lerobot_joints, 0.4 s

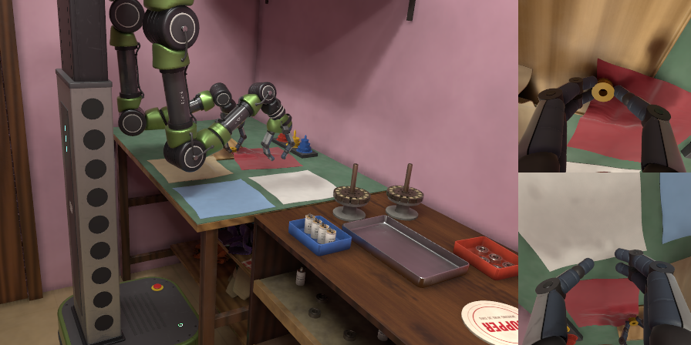R joints -13 2 122 -15 -86 -161, 500 -156 888, 0 0 -100, -98 18 0, 30, tips 0 -24 145, 12 23 146, -12 23 147. L joints -14 -5 117 -15 -76 -160, 479 150 825, 0 2 -100, 99 13 0, 23, tips 0 20 145, 12 -19 146, -12 -21 147. Torso joints 586. Base. Camera -405 -1582 1445, 47 81 -35, 87 -48 6
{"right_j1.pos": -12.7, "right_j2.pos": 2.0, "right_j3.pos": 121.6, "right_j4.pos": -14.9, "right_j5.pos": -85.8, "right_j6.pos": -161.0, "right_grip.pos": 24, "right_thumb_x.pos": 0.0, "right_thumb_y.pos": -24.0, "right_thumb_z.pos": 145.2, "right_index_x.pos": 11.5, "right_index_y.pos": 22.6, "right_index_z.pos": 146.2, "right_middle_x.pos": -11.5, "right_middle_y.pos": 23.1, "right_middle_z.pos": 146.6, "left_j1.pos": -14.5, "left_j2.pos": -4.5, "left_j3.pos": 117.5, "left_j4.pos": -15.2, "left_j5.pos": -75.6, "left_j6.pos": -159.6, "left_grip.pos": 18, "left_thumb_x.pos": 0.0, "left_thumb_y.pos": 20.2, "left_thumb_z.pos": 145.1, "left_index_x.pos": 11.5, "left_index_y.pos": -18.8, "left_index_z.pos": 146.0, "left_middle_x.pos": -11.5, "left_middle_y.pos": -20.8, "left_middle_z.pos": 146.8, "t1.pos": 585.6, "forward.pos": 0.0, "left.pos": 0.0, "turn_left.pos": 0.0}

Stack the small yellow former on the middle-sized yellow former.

{"right_j1.pos": -12.7, "right_j2.pos": 2.0, "right_j3.pos": 121.6, "right_j4.pos": -14.9, "right_j5.pos": -85.8, "right_j6.pos": -160.9, "right_grip.pos": 23, "right_thumb_x.pos": 0.0, "right_thumb_y.pos": -24.1, "right_thumb_z.pos": 145.2, "right_index_x.pos": 11.5, "right_index_y.pos": 22.7, "right_index_z.pos": 146.2, "right_middle_x.pos": -11.5, "right_middle_y.pos": 23.2, "right_middle_z.pos": 146.5, "left_j1.pos": -14.5, "left_j2.pos": -3.8, "left_j3.pos": 119.3, "left_j4.pos": -15.0, "left_j5.pos": -78.1, "left_j6.pos": -160.3, "left_grip.pos": 7, "left_thumb_x.pos": 0.0, "left_thumb_y.pos": 11.0, "left_thumb_z.pos": 142.0, "left_index_x.pos": 11.5, "left_index_y.pos": -12.6, "left_index_z.pos": 143.9, "left_middle_x.pos": -11.5, "left_middle_y.pos": -12.8, "left_middle_z.pos": 144.0, "t1.pos": 585.6, "forward.pos": 0.1, "left.pos": 0.0, "turn_left.pos": 0.0}
